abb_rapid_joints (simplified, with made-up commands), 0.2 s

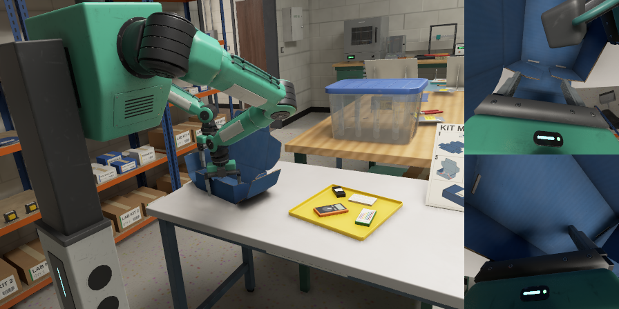R joints 64 7 -113 80 64 -63 43, 480 34 13, 2 -1 -100, 67 -74 2, 110. L joints 77 31 -115 89 79 -59 -34, 564 172 91, -3 0 -100, -99 12 3, 86. Torso joints 825. Base. Camera -438 -880 590, 70 65 -31, 65 -75 -9
T_ROB_R: MoveAbsJ [63.9,7.5,-112.7,80.4,64.3,-62.8,43.1], v10, fine, tool0;
T_ROB_R: g_MoveTo 110.0;
T_ROB_L: MoveAbsJ [77.1,31.3,-115.3,88.8,79.3,-59.0,-34.2], v10, fine, tool0;
T_ROB_L: g_MoveTo 86.2;
Set_torso [824.6];
Set_base [0.0,0.0,0.0];

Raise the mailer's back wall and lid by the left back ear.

T_ROB_R: MoveAbsJ [63.2,7.7,-112.3,79.2,65.0,-61.7,42.2], v30, fine, tool0;
T_ROB_L: MoveAbsJ [76.2,31.4,-115.6,89.1,79.5,-59.1,-34.1], v80, fine, tool0;
T_ROB_L: g_MoveTo 85.9;
Set_torso [823.6];
Set_base [0.1,0.0,0.0];
